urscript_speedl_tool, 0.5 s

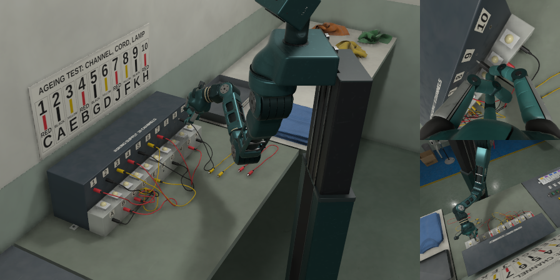R -62 1058 1818, -44 87 23, 77 50 -40, 13, tips 0 29 105, 6 4 149, -8 4 149. Base. Camera 2009, 1 53 84, 100 -3 0

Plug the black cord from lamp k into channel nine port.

speedl(in_tool([0.000, 0.000, 0.000, 0.00, 0.00, 0.00]), a=5)
rq_move(254)
set_thumb([0.000, 0.000, 0.000])
set_index([0.000, 0.000, 0.000])
set_middle([0.000, 0.000, 0.000])
set_base([0.000, 0.000, 0.000])
